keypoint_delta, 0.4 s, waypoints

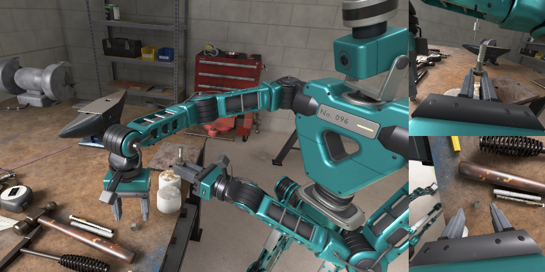R -153 462 444, 1 100 0, -100 1 -5, 56. L -44 405 569, -85 -3 52, 52 3 85, 17. Camera 518, 3 46 89, 100 -6 0

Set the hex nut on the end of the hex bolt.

R501502501480501498516499499 L501500499491499486509500515
